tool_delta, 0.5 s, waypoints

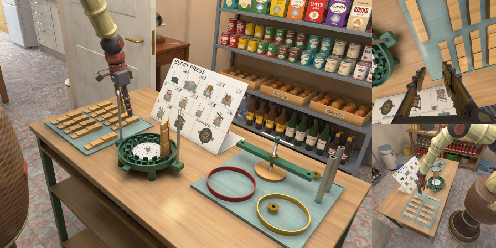R -222 565 1139, 13 99 7, -52 1 86, 44. Base. Camera 678, 2 48 88, 100 -4 0

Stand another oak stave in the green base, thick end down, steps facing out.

R520545546494497469500
